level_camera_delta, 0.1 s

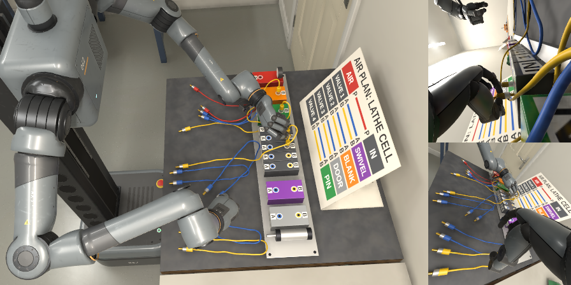R -31 1001 388, -1 100 0, 54 0 84, 39, tips 17 9 116, 27 84 117, 6 44 75, -13 40 67. L 196 1055 706, 86 41 -31, 17 34 92, 1, tips 16 -33 108, 25 -56 110, 6 -46 63, -14 -43 56. Base. Camera 1137, -4 84 54, 100 5 0

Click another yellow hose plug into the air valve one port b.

R501500500500500500501t500500500i500500500m500500500r500500500 L500503500500500500499t506479488i498520484m500500500r500500500 B500500500
